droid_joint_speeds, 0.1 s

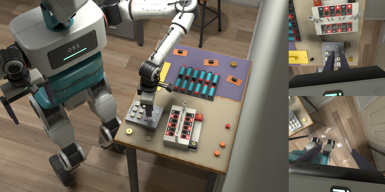R joints 128 63 -84 131 -49 107 -105, 259 -240 293, 0 0 -100, 0 -100 0, 128. L joints 108 43 -113 118 96 -75 114, 391 171 80, 0 0 -100, 68 -74 0, 20. Torso joints 349. Base. Camera 1114 -363 1384, -49 35 -80, 59 80 -2

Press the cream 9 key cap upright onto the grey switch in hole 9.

[0.02, -0.02, 0.01, -0.02, 0.02, 0.01, 0.01, 0.00, -0.16, -0.61, 0.06, -0.79, 0.18, 0.03, 0.28, 0.80, -0.008, 0.000, 0.000, 0.00]
